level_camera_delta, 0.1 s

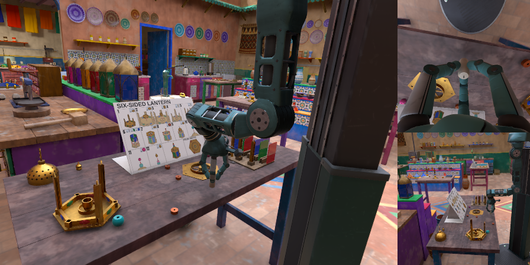R 75 397 776, 0 100 0, -93 0 -37, 17, tips 0 -16 152, 14 8 152, -16 9 152. Base. Camera 466, 2 29 96, 100 -6 0

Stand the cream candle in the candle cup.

R453486482500482500485t500509496i487491493m512493494 B500500500
